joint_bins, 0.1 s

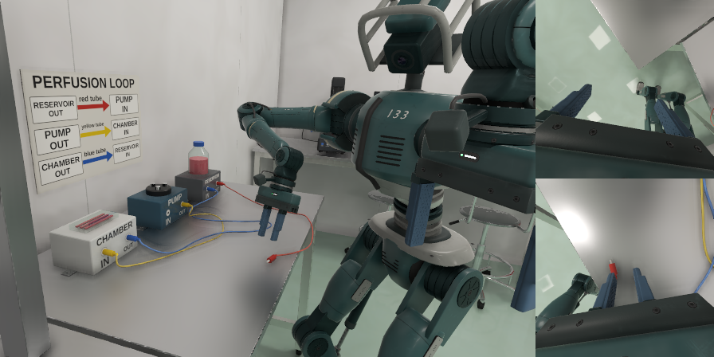R joints 88 46 -112 138 -130 67 -110, 339 -110 63, 32 19 -93, 53 -85 1, 30. L joints -7 116 13 100 116 -91 15, 380 447 294, 0 0 -100, 0 -100 0, 110. Torso joints 377. Base. Camera 684 646 454, -39 -88 -27, -92 39 5

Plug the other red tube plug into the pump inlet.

127 123 129 127 128 130 130 70 128 128 128 128 128 128 128 255 128 128 128 128
